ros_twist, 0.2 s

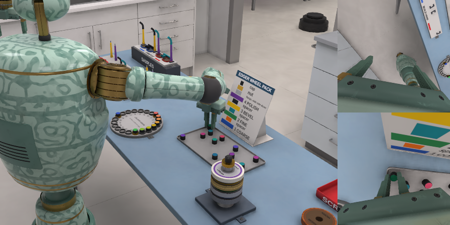R 525 -390 25, 0 0 -100, -22 -98 0, 19. L 394 483 336, 0 0 -100, 23 -97 0, 110. Base. Camera -941 -879 911, 80 37 -47, 42 -91 0

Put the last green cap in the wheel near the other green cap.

right_twist: {linear: {x: -0.003, y: 0.000, z: 0.070}, angular: {x: 0.00, y: 0.00, z: 0.03}}
right_gripper: {position: 0.000}
left_twist: {linear: {x: 0.000, y: 0.000, z: 0.000}, angular: {x: 0.00, y: 0.00, z: 0.00}}
left_gripper: {position: 0.110}
cmd_vel: {linear: {x: 0.000, y: 0.000}, angular: {z: 0.00}}
